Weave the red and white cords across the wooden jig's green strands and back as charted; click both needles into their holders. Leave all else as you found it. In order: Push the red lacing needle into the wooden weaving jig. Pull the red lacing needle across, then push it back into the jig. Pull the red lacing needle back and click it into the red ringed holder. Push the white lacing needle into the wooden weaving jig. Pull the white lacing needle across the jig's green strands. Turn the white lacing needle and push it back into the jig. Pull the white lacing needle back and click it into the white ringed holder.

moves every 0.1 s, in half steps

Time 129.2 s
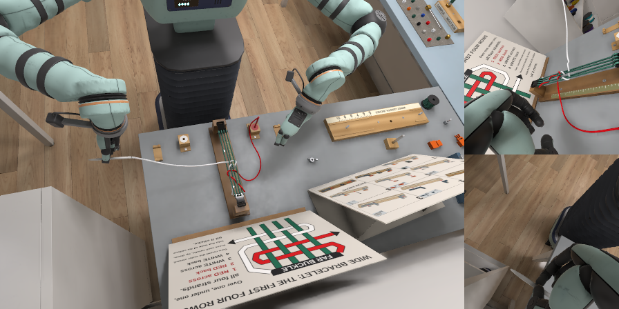C566 R447651309487577437496563578000t514531590i516543592m506537553e395605355 L554667337500600500551500586007t514474590i515447591m505463563e614632413

hold
R521504500503510495500
R547514496507524489500
R575524491512538484500
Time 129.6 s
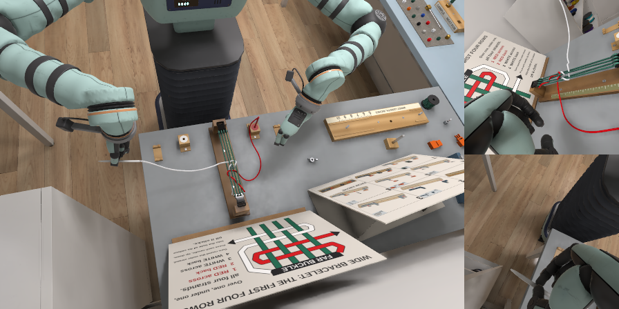C566 R454654309483580442509559580000t514531590i516543592m506537553e399606353 L554667338500600500551500586007t514474590i515447591m505463563e614632413

R591528490513548481500
R591528490512554479500
R583526491512558479500
R570520491511562480500
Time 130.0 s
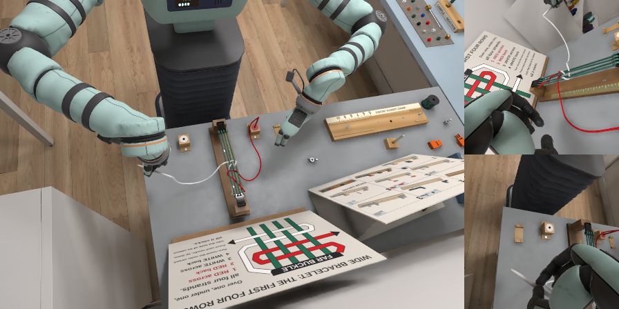C566 R473661306474588460549547573000t514531590i516543592m506537553e414611346 L554668337500600500551500586007t514474590i515447591m505463563e614632413

R560516492509564482500
R556514493510564484500
R555512494509566482500
R551512490509566482500
